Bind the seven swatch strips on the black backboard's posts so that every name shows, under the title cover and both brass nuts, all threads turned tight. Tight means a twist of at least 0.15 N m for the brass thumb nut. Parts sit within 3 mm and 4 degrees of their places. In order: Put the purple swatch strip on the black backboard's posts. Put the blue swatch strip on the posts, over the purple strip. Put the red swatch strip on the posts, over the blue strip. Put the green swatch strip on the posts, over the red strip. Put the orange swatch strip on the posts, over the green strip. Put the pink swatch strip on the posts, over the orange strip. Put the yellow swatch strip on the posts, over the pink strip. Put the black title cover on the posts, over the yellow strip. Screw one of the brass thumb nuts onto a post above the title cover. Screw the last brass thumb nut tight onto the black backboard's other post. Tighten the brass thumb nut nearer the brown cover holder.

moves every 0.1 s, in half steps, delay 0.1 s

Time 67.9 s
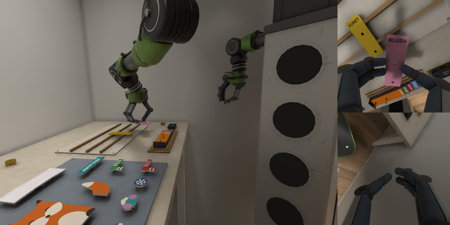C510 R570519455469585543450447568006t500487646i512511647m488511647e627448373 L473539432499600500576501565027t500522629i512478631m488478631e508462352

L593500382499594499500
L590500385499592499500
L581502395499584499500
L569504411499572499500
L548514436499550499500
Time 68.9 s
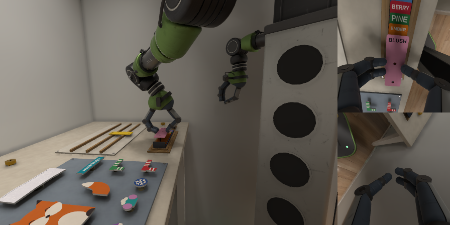C510 R570519455468585543450447568006t500487646i512511647m488511647e628448373 L497543401500600500599500485027t500522629i512478631m488478631e519460332

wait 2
L500500500
L500502503
L500504503
L500508503
L500510500
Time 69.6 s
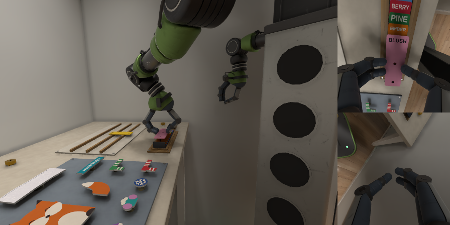C510 R571519455468585543450447568006t500487646i512511647m488511647e628448373 L497543401500600500599500485027t500522629i512478631m488478631e519460332

L500512500
L500512500
L500512500
L500512500
L500512500
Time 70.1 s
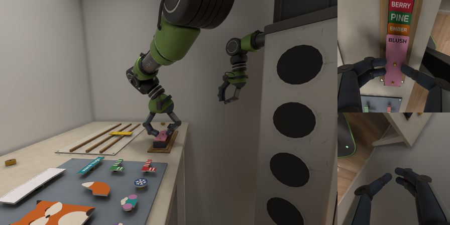C510 R571519455468585543450447568006t500487646i512511647m488511647e628448373 L497546401500600500599500485027t500522629i512478631m488478631e519460333

L500512500
L500512500
hold
hold
hold
